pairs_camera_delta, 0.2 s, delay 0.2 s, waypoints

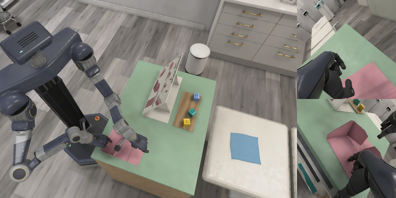R -297 279 1221, -5 52 85, 99 -6 10, 70, tips 15 -12 123, 15 102 125, 6 43 74, -10 40 66, -22 39 59. L -53 304 1148, -4 51 86, -91 -37 18, 17, tips 17 -24 107, 17 -69 108, 6 -44 74, -10 -40 66, -21 -39 60. Base. Camera 1209, 2 -52 -86

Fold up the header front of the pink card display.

R: position x=-3 y=+2 z=+4 rotation rx=-0.2 ry=-1.6 rz=+0.9 grip=-14 thumb thumb_x=+1 thumb_y=+0 thumb_z=+0 index index_x=+1 index_y=-12 index_z=+3 middle middle_x=+0 middle_y=+0 middle_z=-1 ring ring_x=+0 ring_y=+1 ring_z=+0 little little_x=+0 little_y=+0 little_z=+0 | L: position x=+9 y=+34 z=+47 rotation rx=+1.6 ry=-3.4 rz=+2.0 grip=-1 thumb thumb_x=+0 thumb_y=+0 thumb_z=+0 index index_x=+0 index_y=+0 index_z=+0 middle middle_x=+0 middle_y=+0 middle_z=+0 ring ring_x=+0 ring_y=+0 ring_z=+0 little little_x=+0 little_y=+0 little_z=+1 | base forward=+0 left=+0 turn_left=+0.0
